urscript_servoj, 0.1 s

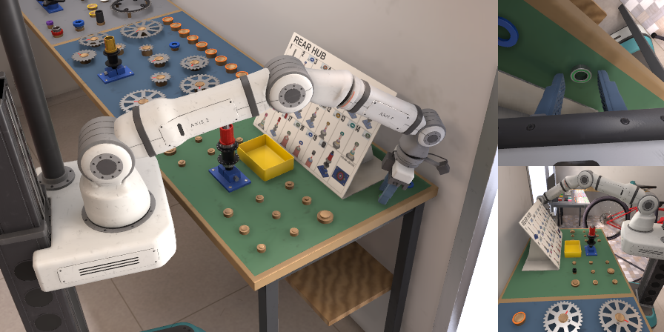R joints 4 69 52 8 77 21, 714 -18 19, -30 16 -94, -47 -88 0, 40. Torso joints 536. Camera 106 -1068 1023, 19 77 -61, 97 -26 -3
servoj([0.0743, 1.2118, 0.9119, 0.1410, 1.3391, 0.3587])
rq_move(162)
set_torso([0.536])

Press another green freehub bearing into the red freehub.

servoj([0.0745, 1.2116, 0.9211, 0.1411, 1.3301, 0.3571])
